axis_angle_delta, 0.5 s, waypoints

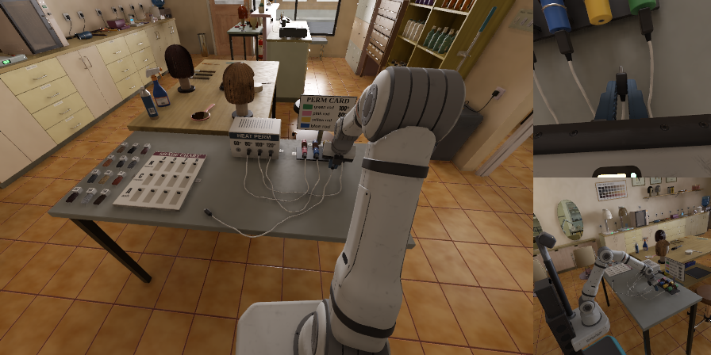R 636 -148 65, 32 -10 -94, -28 -96 1, 13. Base. Camera 6 147 609, 72 -2 -69, -3 -100 0

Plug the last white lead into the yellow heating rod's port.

position: 4.2 0.1 -1.0; rotation: -0.01 -0.02 1.00 8.2; gripper: 0.0
base: 0.0 0.0 0.0
